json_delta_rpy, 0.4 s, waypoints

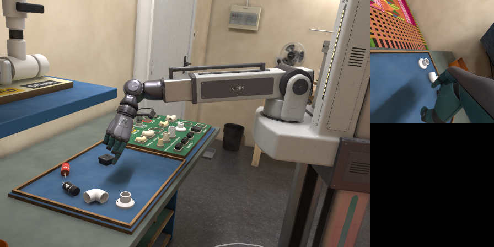R 615 209 899, 28 3 -96, -15 99 -1, 29, tips 15 15 122, 15 80 123, 6 36 87, -9 31 79, -18 32 70. Base. Camera 383 1162 1337, 2 -95 -30, -99 -5 11

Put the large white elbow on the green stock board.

{"arm": {"position": {"x": 19.1, "y": 120.5, "z": -15.3}, "rotation": {"roll": 1.2, "pitch": -4.0, "yaw": 3.8}, "grip": 0.30, "index": {"index_x": -0.1, "index_y": 0.0, "index_z": 0.0}, "middle": {"middle_x": -0.3, "middle_y": -0.2, "middle_z": 0.1}, "ring": {"ring_x": 0.0, "ring_y": -0.3, "ring_z": -0.7}, "little": {"little_x": 0.2, "little_y": 0.3, "little_z": 0.7}}, "base": {"forward": 0.1, "left": 0.0, "turn_left": 0.0}}
